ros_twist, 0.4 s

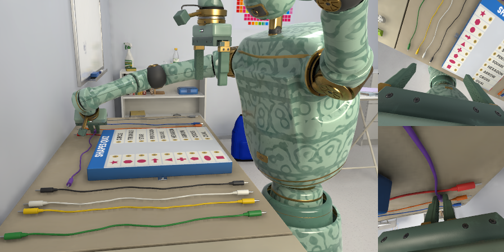R 632 -448 16, -19 -69 -70, 96 -26 0, 11. L 425 123 273, 0 0 -100, 0 -100 0, 110. Base. Camera 776 802 359, -39 -88 -26, -92 40 1

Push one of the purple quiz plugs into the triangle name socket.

right_twist: {linear: {x: 0.001, y: 0.000, z: 0.021}, angular: {x: 0.02, y: 0.00, z: 0.00}}
right_gripper: {position: 0.000}
left_twist: {linear: {x: 0.000, y: 0.000, z: 0.000}, angular: {x: 0.00, y: 0.00, z: 0.00}}
left_gripper: {position: 0.110}
cmd_vel: {linear: {x: 0.000, y: 0.000}, angular: {z: 0.000}}
